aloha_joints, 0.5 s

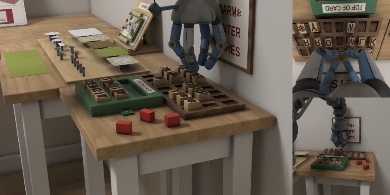R joints 28 -11 42 69 -1 66 -55, 680 -224 66, 5 -1 -100, 78 63 4, 29, tips 0 -24 157, 24 0 157, 0 24 157, -24 0 157. Torso joints 515. Base. Camera 155 -1108 337, 38 86 -33, 91 -41 -4
[0.492, -0.184, 0.737, 1.204, -0.026, 1.150, -0.961, 0.18, 0.000, -0.024, 0.157, 0.024, 0.000, 0.157, 0.000, 0.024, 0.157, -0.024, 0.000, 0.157, 0.515, 0.000, 0.000, 0.000]

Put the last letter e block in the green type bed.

[0.494, -0.183, 0.772, 1.235, -0.021, 1.084, -0.951, 0.18, 0.000, -0.024, 0.157, 0.024, 0.000, 0.157, 0.000, 0.024, 0.157, -0.024, 0.000, 0.157, 0.515, 0.000, 0.000, -0.001]
